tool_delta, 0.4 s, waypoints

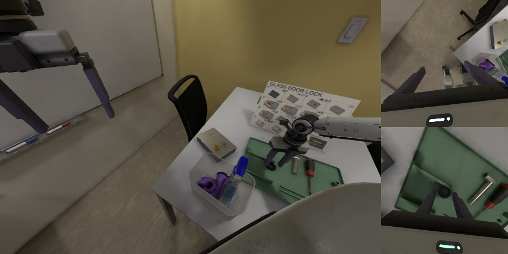R 409 560 339, 0 100 0, 99 0 -13, 54. L -265 190 233, 0 100 0, 92 0 39, 128. Base. Head -23 43. Camera 597, 0 68 73, 100 0 0

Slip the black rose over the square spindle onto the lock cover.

R500500520500500499480 L500500500 B500500500 E503500
